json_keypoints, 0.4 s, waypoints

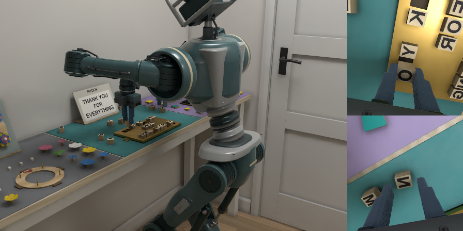R 417 -244 46, -1 0 -100, -96 28 1, 36. L 367 67 55, 0 1 -100, -100 1 0, 23. Base. Camera -713 1284 609, 54 -78 -31, -82 -57 0
{"right": {"points": [418.7, -244.1, 166.0, 444.1, -251.8, 45.7, 390.3, -236.3, 46.4]}, "left": {"points": [366.3, 65.6, 175.3, 345.3, 66.9, 55.3, 388.3, 66.2, 55.4]}, "base": [0.0, 0.0, 0.000]}

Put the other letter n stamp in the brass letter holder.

{"right": {"points": [419.1, -244.7, 165.2, 444.8, -252.7, 45.0, 391.1, -237.2, 45.4]}, "left": {"points": [366.7, 65.7, 174.9, 350.2, 66.7, 54.9, 383.4, 66.4, 54.9]}, "base": [-0.5, -0.2, 0.000]}
